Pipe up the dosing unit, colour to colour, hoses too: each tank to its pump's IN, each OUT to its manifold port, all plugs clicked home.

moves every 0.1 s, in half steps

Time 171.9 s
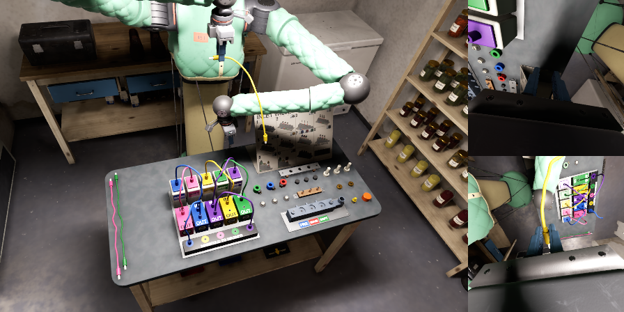C550 R497654486500600500533500406013e372591476 L515761493519598506468500595026e624671488

R433588499e440556496
R439590494e445562493 L496498502
R444592490e449568490 L496498502
R445596485e451570491 L494498501
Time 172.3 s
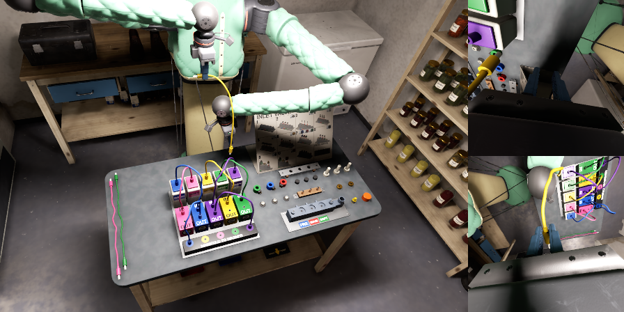C550 R484673484500600500532500405013e360602476 L515761493519598506468500595026e624671488

R445596485e453570495 L494498501
R445596485e453570498 L493498500
R447594486e454570501 L492498502
R445594485e452572504 L490496501
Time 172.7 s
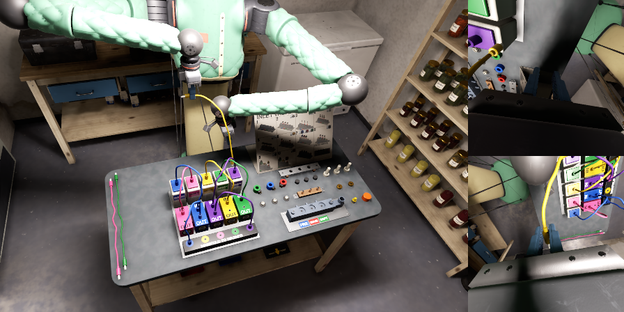C550 R473694480500600500532500405013e349615477 L513761492520598507468500595026e622671487

R444592483e451568509 L490496501499500497500
R443594484 L490498501501500496500
R442594483 L490500501502500494500
R442592483e455566518 L493502500502500494500
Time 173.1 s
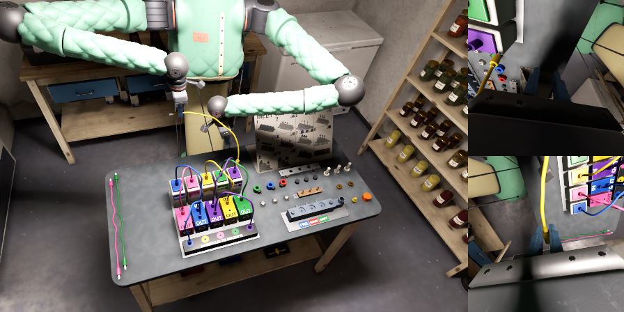C550 R461713476500600500532500405013e339629480 L511761492522597507468500595026e619671484

R441590480e454562522 L493508500503500492500
R440588482e456558526 L494516501503500492500
R438588481e457558529 L493526503504500491500
R438586481e461554530 L492532502504500491500
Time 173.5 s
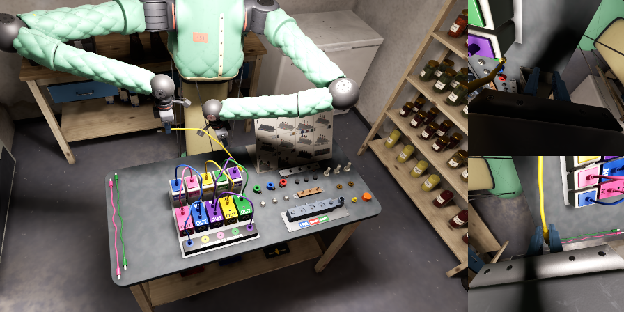C550 R448732472500600500532500405013e329640486 L509765492528596509469500595026e613673481

R436586482e459554533 L493538500502500489500
R434588480e461550534 L494542501502500489500
R434586480e467542531 L496546502502500489500
R437586480 L496548502504500491500
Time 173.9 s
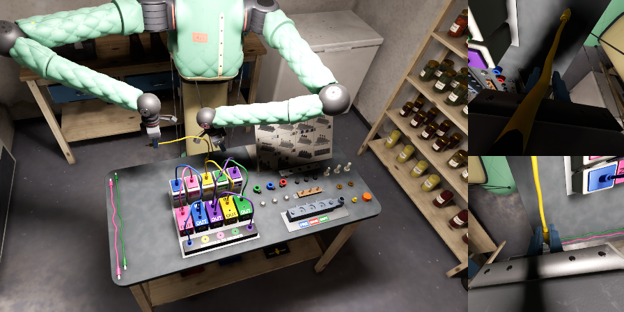C550 R434751467500600500532500405013e320650494 L507774491536593511469500595026e605678477

R438590481 L499550502504498491500
R443586484 L499546502504498491500
R466552490 L499526502
L501510503
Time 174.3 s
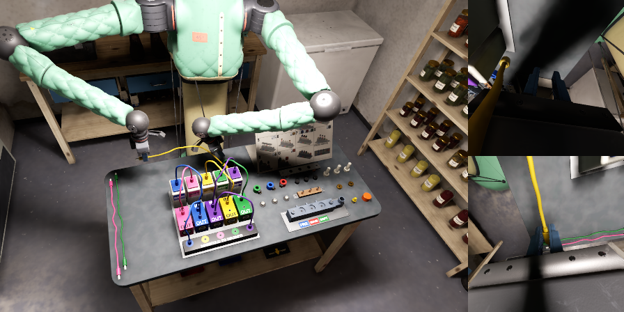C550 R423768463500600500532500405013e315658499 L507783491542590514468500595026e599684475

R501498503
R504496505
R502496504
hold
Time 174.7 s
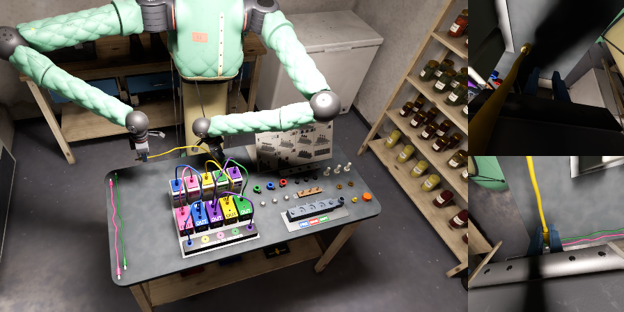C550 R423767464500600500532500405013e315658499 L507783491542590514468500595026e599684476

R502496501 L502496501
R504496501
L503498502
hold
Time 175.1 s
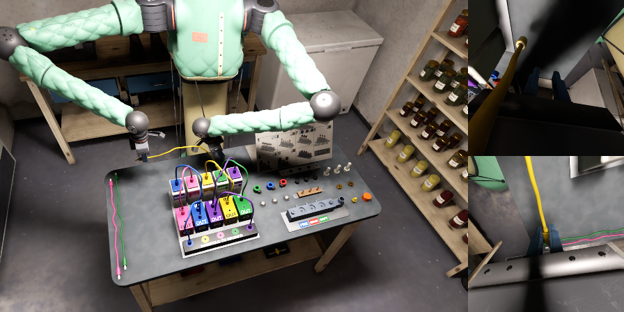C550 R423767463500600500532500405013e315658499 L507783491542590514468500595026e600684476

hold
hold
R479536496e506512494 L501514503501500496500
R460578488e501524496 L501532503502500494500
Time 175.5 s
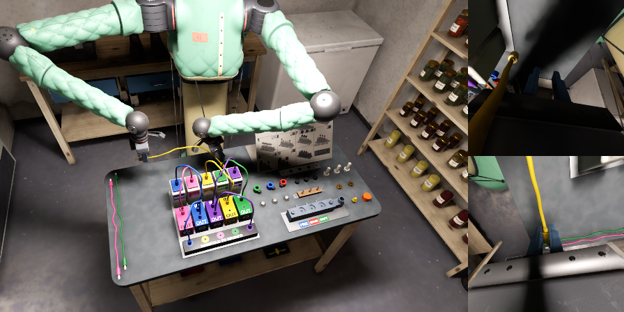C550 R422769463500600500532500405013e315658499 L507784491542589514468500595026e599685475

R451604484e507536493 L501540503503500492500
R458598487 L503532499502500494500
R469594492e507554493 L503526502501500496500
R477588495e504572501 L505518503
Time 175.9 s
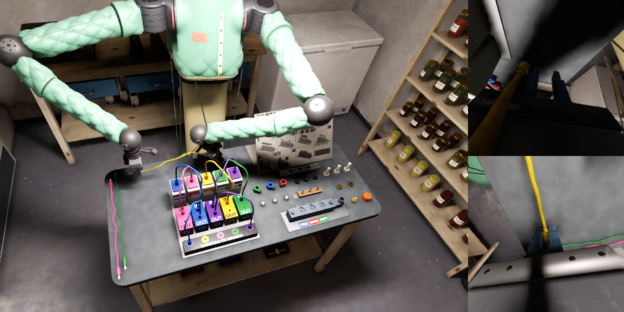C550 R413791460500600500532500405013e315666499 L507792491547587516468500595026e595690475

R487568498e501566506 L502508504500500500500
R494550501
R499530502
R500518500 L502500501
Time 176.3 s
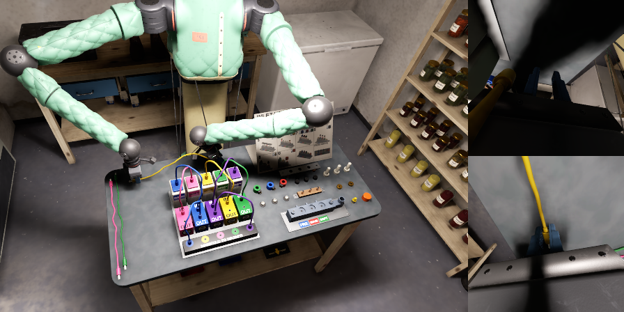C550 R411803459500600500532500405013e316676500 L507793491548586516468500595026e594690475

R499508502
R501502503499500502513 L502498501
hold
L501496503499500502500
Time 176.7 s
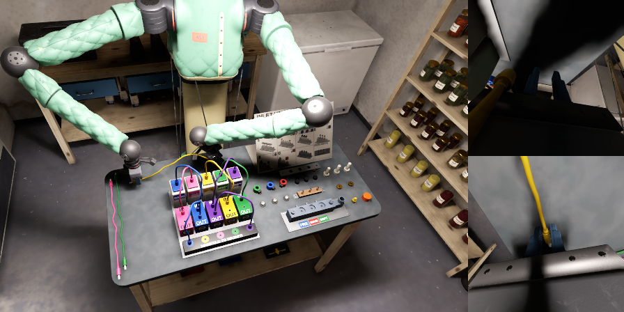C550 R411804459500600500532500405026e316676500 L507793491548586516468500595026e594691474

hold
hold
R500490500497500508500
R499484502495500516500
